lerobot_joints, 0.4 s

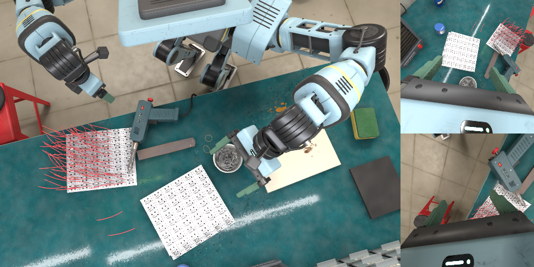R joints 152 20 -76 83 -67 110 -99, 543 -74 125, -9 6 -99, 19 98 5, 99. L joints 40 127 25 94 136 -62 -11, 578 375 243, 59 -32 -74, -47 -88 0, 110. Torso joints 126. Camera 688 361 1050, -19 -11 -98, -50 86 0
{"right_j1.pos": 152.3, "right_j2.pos": 20.1, "right_j3.pos": -76.5, "right_j4.pos": 83.1, "right_j5.pos": -67.4, "right_j6.pos": 109.6, "right_j7.pos": -99.0, "right_grip.pos": 90, "left_j1.pos": 39.5, "left_j2.pos": 126.6, "left_j3.pos": 24.9, "left_j4.pos": 94.1, "left_j5.pos": 136.4, "left_j6.pos": -61.6, "left_j7.pos": -10.9, "left_grip.pos": 100, "t1.pos": 126.0}

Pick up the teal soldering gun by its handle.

{"right_j1.pos": 150.4, "right_j2.pos": 16.5, "right_j3.pos": -76.4, "right_j4.pos": 78.8, "right_j5.pos": -61.7, "right_j6.pos": 104.5, "right_j7.pos": -83.4, "right_grip.pos": 82, "left_j1.pos": 39.6, "left_j2.pos": 126.6, "left_j3.pos": 24.9, "left_j4.pos": 94.0, "left_j5.pos": 136.4, "left_j6.pos": -61.6, "left_j7.pos": -10.9, "left_grip.pos": 100, "t1.pos": 125.6}
